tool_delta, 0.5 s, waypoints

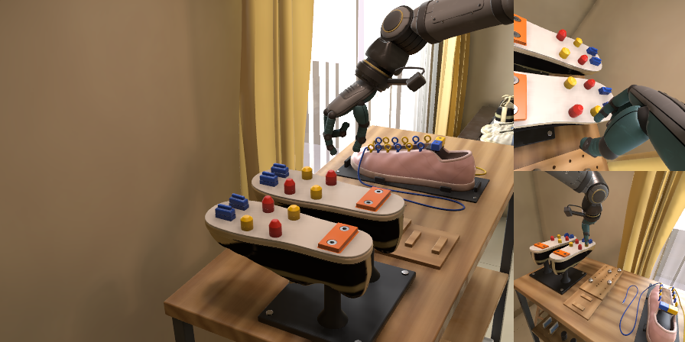R 127 401 945, 0 100 0, -99 0 -16, 16, tips 13 19 104, 13 59 105, 6 36 62. Base. Camera 612, -2 42 91, 100 6 0

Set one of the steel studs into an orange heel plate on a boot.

R385520534500500544501t500500500i500500500m500500500
